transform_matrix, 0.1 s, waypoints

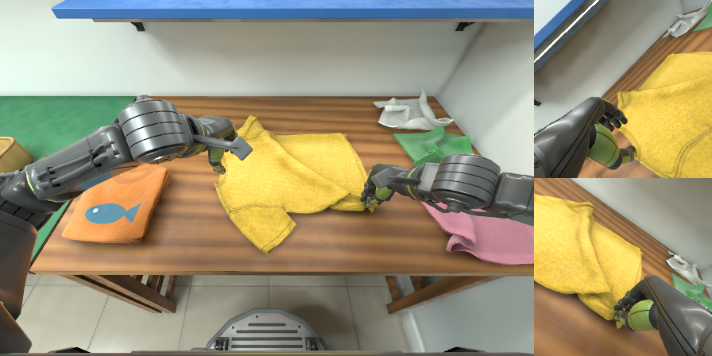R 390 -240 34, -5 13 -99, 100 1 -4, 0, tips 16 41 125, 22 53 126, 2 47 125, -13 47 122, -28 49 110. L 439 88 125, 14 -3 -99, -96 25 -15, 41, tips 15 -19 124, 21 -74 125, 4 -75 125, -13 -75 121, -27 -77 109. Base. Head 0 52. Camera 97 -2 488, 62 0 -78, 0 -100 0
right matrix: -0.009 0.999 -0.046 0.390 0.992 0.014 0.126 -0.240 0.126 -0.044 -0.991 0.034; gripper: 0.000; thumb: 0.016 0.041 0.125; index: 0.022 0.053 0.126; middle: 0.002 0.047 0.125; ring: -0.013 0.047 0.122; little: -0.028 0.049 0.110
left matrix: -0.253 -0.957 0.143 0.439 -0.967 0.251 -0.035 0.088 -0.003 -0.147 -0.989 0.125; gripper: 0.041; thumb: 0.015 -0.019 0.124; index: 0.021 -0.074 0.125; middle: 0.004 -0.075 0.125; ring: -0.013 -0.075 0.121; little: -0.027 -0.077 0.109
base: 0.000 0.000 0.000
head: -0.001 0.899

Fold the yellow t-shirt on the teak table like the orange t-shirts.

right matrix: -0.007 0.999 -0.047 0.390 0.992 0.013 0.129 -0.267 0.129 -0.046 -0.991 0.033; thumb: 0.021 0.084 0.099; index: 0.019 0.027 0.113; middle: 0.006 0.037 0.118; ring: -0.013 0.048 0.122
left matrix: -0.253 -0.957 0.142 0.441 -0.967 0.251 -0.036 0.088 -0.001 -0.146 -0.989 0.125; index: 0.021 -0.075 0.125; ring: -0.013 -0.074 0.122; little: -0.027 -0.076 0.110
base: 0.001 0.026 0.002
head: 0.001 0.899
